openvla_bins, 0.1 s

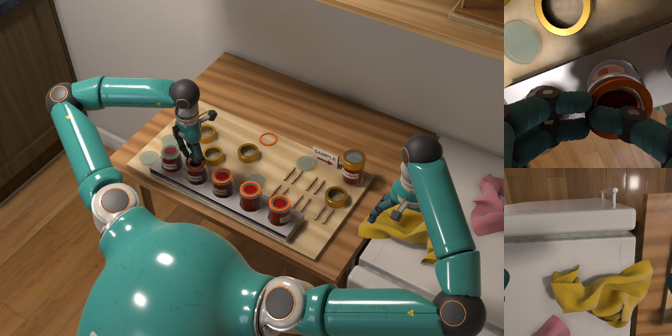R 329 130 1430, 4 68 74, -83 -39 40, 126, tips 0 -75 146, 12 74 147, -12 74 147. L -162 -33 1792, -1 62 79, 52 68 -53, 0, tips 0 10 129, 12 -6 131, -12 -6 131. Base. Camera 1383, -4 -68 -73

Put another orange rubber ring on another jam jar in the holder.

128 128 128 128 128 128 255 128 128 128 128 128 128 128 128 128 128 128 129 128 128 128 0 128 128 128 128 128 128 128 128 128 128 128 128
